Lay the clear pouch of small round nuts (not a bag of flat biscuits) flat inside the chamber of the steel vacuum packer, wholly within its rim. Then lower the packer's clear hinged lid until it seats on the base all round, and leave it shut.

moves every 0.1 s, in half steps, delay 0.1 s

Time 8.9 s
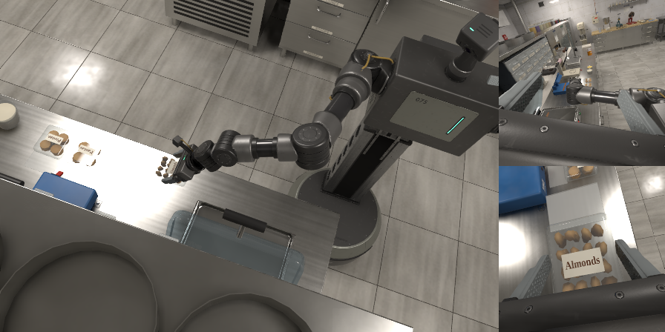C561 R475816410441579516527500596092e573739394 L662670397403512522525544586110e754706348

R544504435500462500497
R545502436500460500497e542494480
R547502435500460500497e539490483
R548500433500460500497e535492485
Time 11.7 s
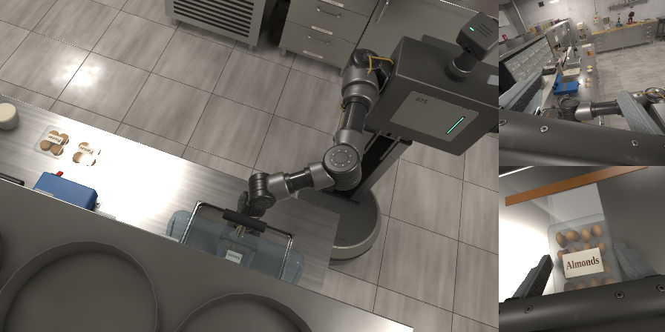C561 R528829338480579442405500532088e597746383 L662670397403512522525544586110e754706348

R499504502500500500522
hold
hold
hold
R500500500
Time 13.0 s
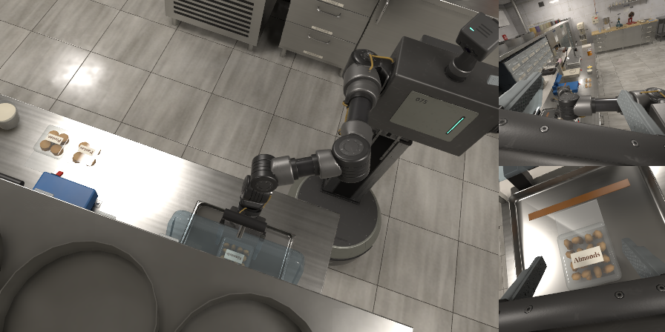C561 R529809342482578440408508539110e598732384 L663670397403512522525544586110e754706348

R495424506487526472460e481432523
R494422508486526473467
R497420508486524473500
R497420510488524473500
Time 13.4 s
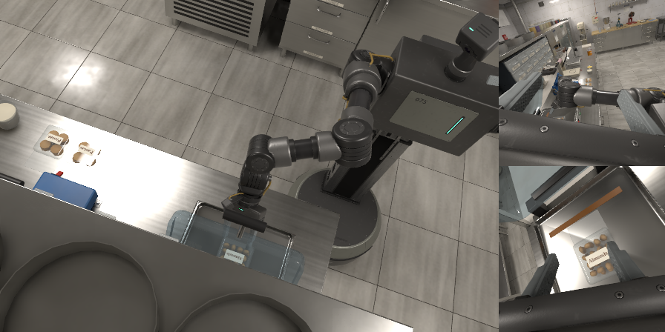C561 R528793343485575436420529553067e594718388 L662670397403512522525543586110e754706348

R497420508487526472500e485428539
R495420506487526472500e485424544
R494422508486524473500e488434541
R495420509487524474500e494444536
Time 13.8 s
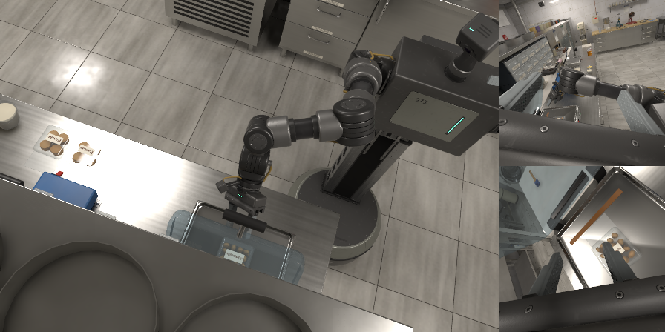C561 R527777345487572431438548562058e591705396 L662670397403512522525544586110e754706348

R495420509488526473500
R495420506488526473500
R495420506486524473500
R495422506486524473500
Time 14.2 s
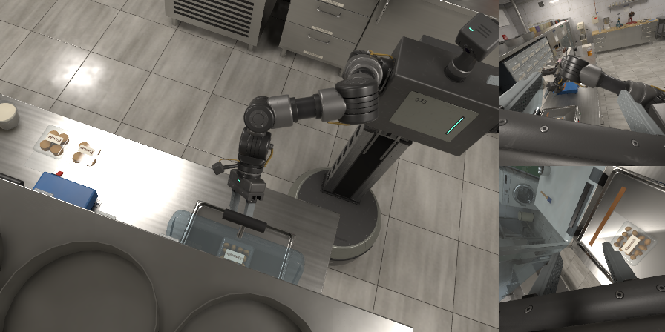C561 R526761346488568428460564566058e591694403 L662670397403512522525544586110e754706348

R494422508487526474500
R494420508488526473500
R495420509487524474500
R494420508486524473500
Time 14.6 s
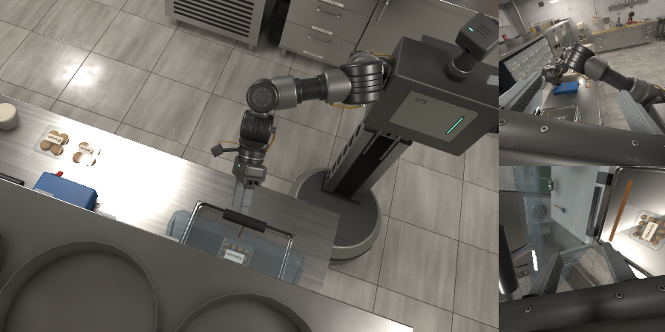C561 R525745348487563424486575565058e591685410 L662670397403512522525544586110e754706348

R492420507486526473500
R492424501487524474500
R485434470491518480500
R479454440494510488500
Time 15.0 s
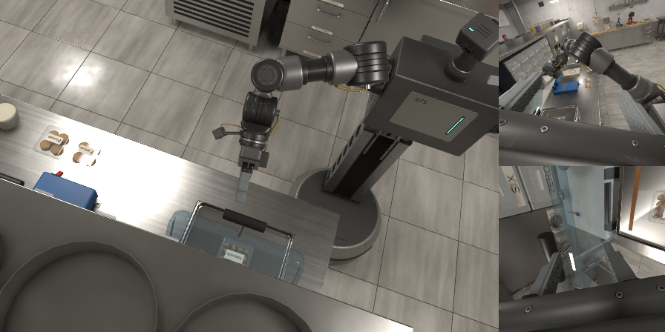C561 R523728349485558420511581557058e592678417 L662670397403512522525544586110e754706348

R476484427498506496500
R481510431
R487522446
R493520464
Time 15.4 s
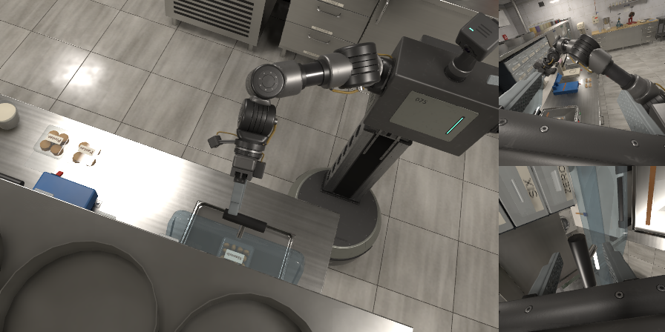C561 R519724336484558420519581555058e587682416 L662670397403512522525544586110e754706348

hold
R500502497
hold
R500502500500500500464
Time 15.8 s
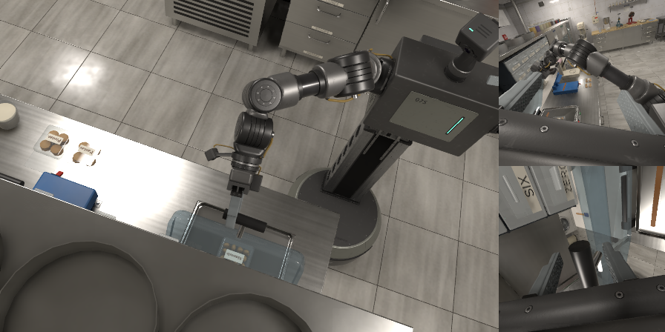C561 R518726332483557420519582555058e585685414 L662670397403512522525544586110e754706348

hold
hold
hold
hold
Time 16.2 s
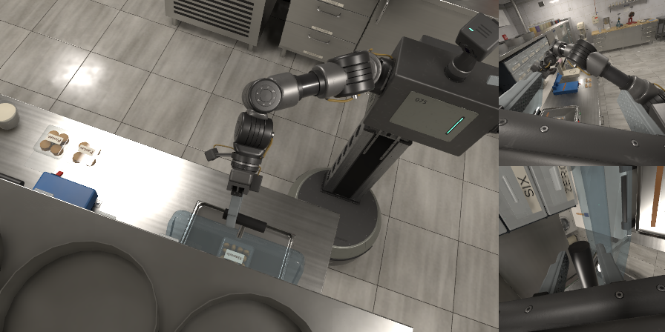C561 R518727332483557420519582555033e585685414 L662670397403512522525544586110e754706348

hold
hold
R500496500499500502495
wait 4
R504504514500500500500
R510514529
R521534555503502500500
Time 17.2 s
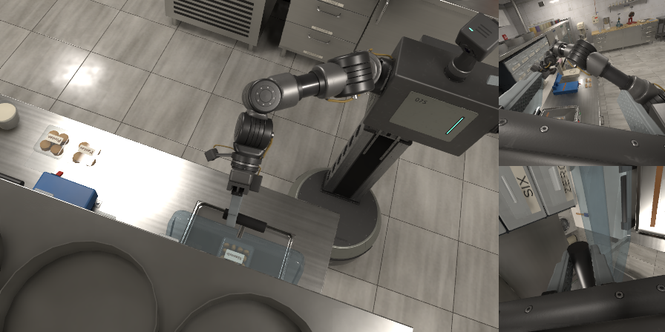C561 R518727332483557420518582554026e585685413 L662670397403512522525543586110e754706348

R527550575508502499500
R530566588512502497500
R531574586512502497500
R529580582511504499500
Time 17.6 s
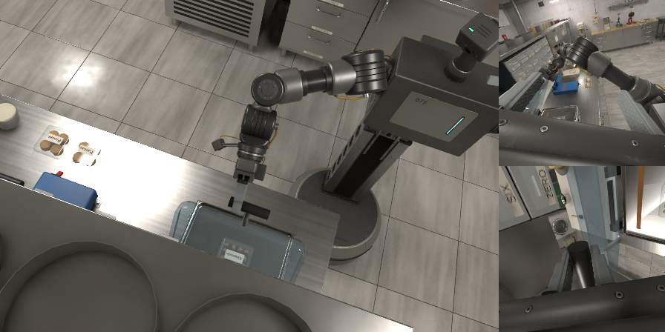C561 R523735345482558421519581556026e592682413 L662670397403512522525544586110e754706348

R528586581511502499500
R526592574512502497500
R524596570512502497500e488502503
R522600566512502497500e479504504
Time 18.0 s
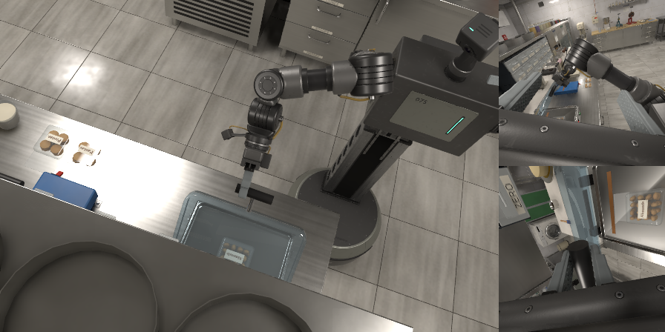C561 R528751361481562424520578559026e595682411 L662670397403512522525544586110e754706348

R521604560512502497500e472516496
R518606555512502497500
R517606549511502499500
R514608544511502499500
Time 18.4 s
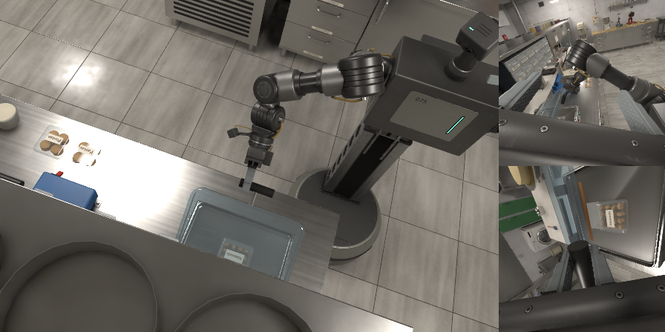C561 R532771374480566428521575563026e590685411 L662670397403512522525544586110e754706348

R515610540510502497500
R511612534508504499500
R510614529508502499500
R507614523511502499500e459580475
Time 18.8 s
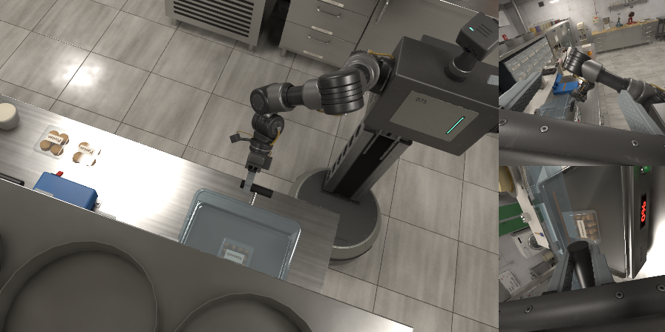C561 R535792382478570432522572566026e580697407 L662670397403512522525544586110e754706348

R506612518511502499500e466580475
R504598514508502499500
R504580508508502499506
R503558505507500498505e503558474
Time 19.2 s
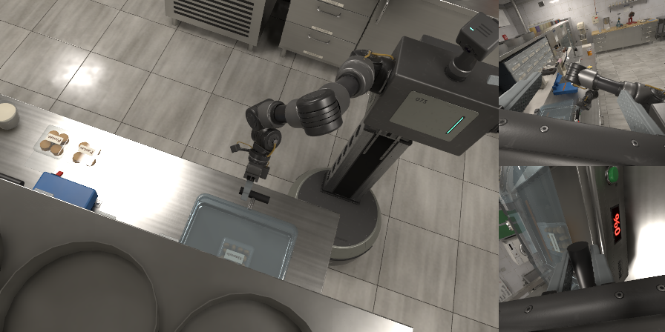C561 R536814386477573436523568569026e571713402 L662670397403512522525544586110e754706348

R502542504506500499500e509546476
R502532501
R502526501
R502516501503500500500
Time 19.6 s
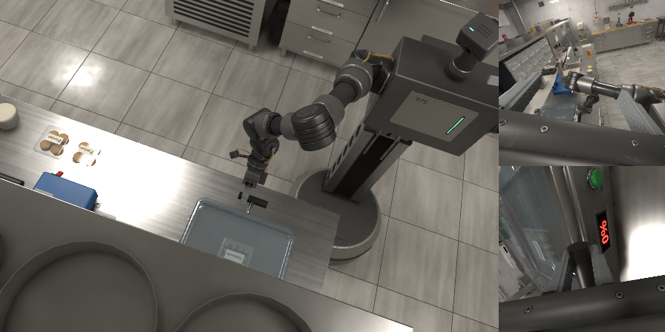C561 R536824387477575437524567571026e571723399 L662670397403512522525544586110e754706348

R502508501
R502504501504500498500
hold
hold
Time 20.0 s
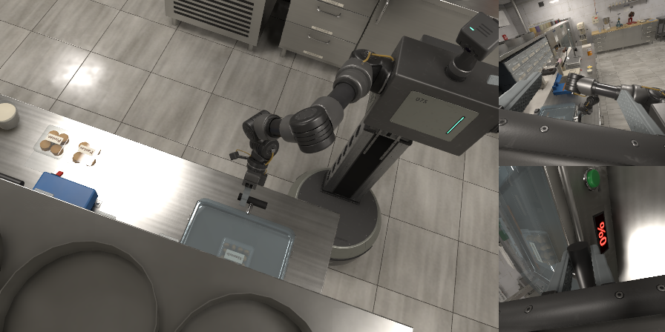C561 R536826387477574437524567571026e571725399 L662670397403512522525544586110e754706348

R502504501504500498522
hold
hold
hold
hold
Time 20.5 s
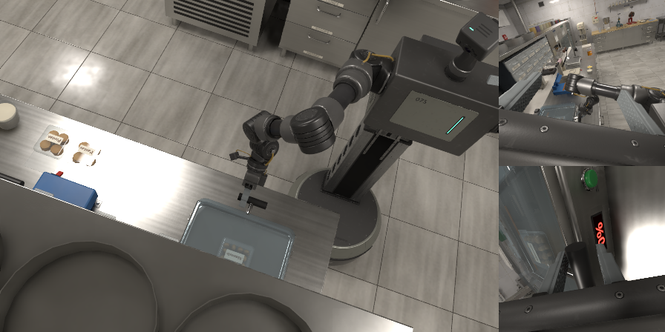C561 R536826387477575438524566571048e571725398 L662670397403512522525544586110e754706348

hold
R493496505
R481492511
R461478520
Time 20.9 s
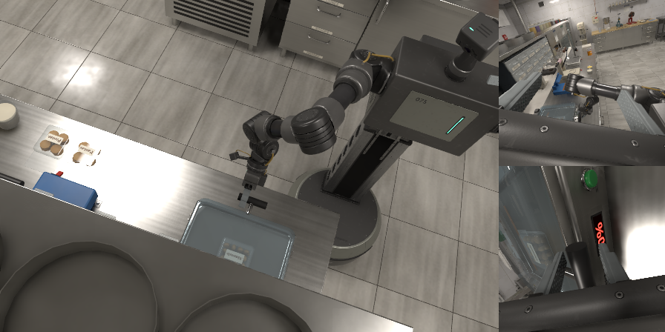C561 R536826387478576439524565572048e571725398 L662670397403512522525544586110e754706348

R444458529
R438436530
R449418523e486434540
R466422514499500502540e496430537
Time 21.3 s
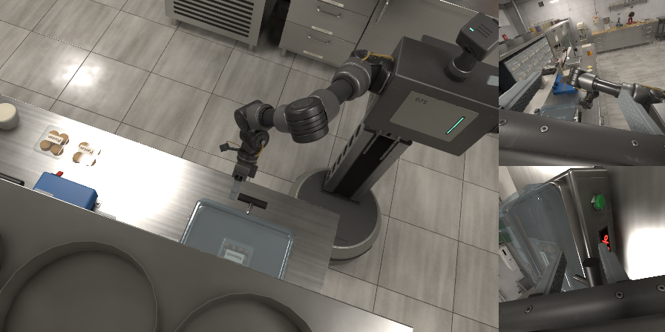C561 R526818392478576439524565572048e566719404 L662670397403512522525543586110e754706348

R478438508499500502540e502444530
R488464503500500500540
R493484499501500498540
R497498500500500500540
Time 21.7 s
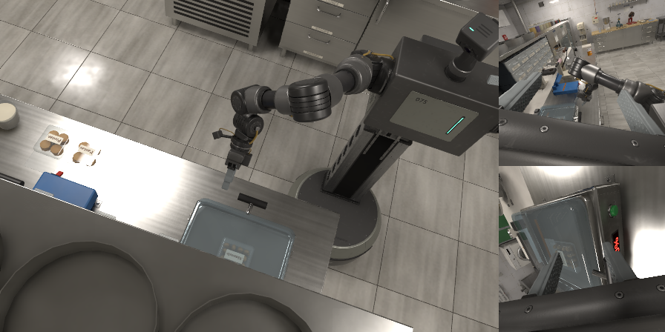C561 R521806394477575438524566571066e566708410 L663670397403512522525544586110e754706348

R499502502500500500529
hold
hold
hold
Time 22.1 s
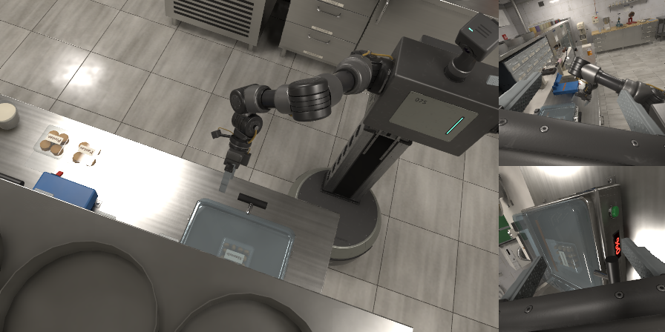C561 R520805394478576439524565572110e566707410 L662670397403512522525544586110e754706348

hold
hold
hold
hold
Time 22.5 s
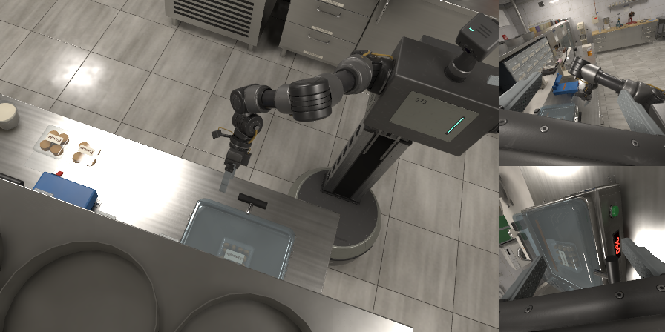C561 R520805394477576439524565572110e566707410 L662670397403512522525544586110e754706348

hold
hold
hold
hold
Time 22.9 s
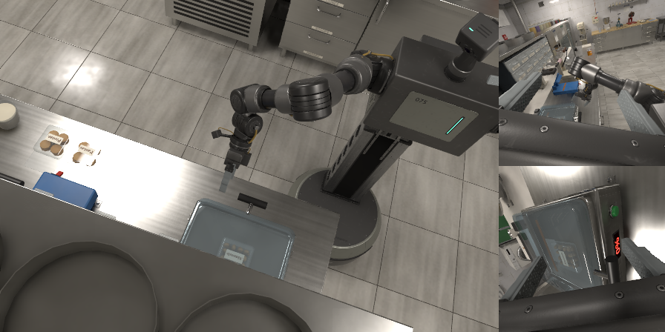C561 R520805394477576439524565572110e566707410 L662670397403512522525544586110e754706348

hold
hold
hold
hold
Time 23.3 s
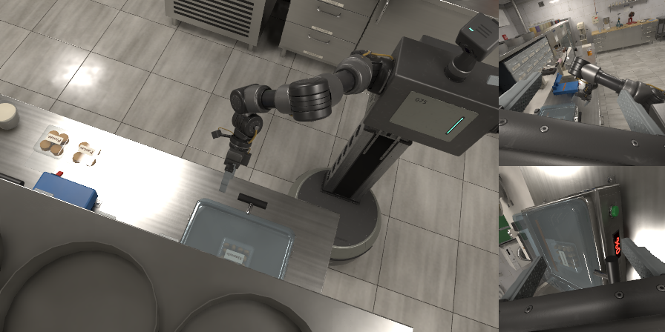C561 R520805394477576439524565572110e566707410 L662670397403512522525544586110e754706348

done
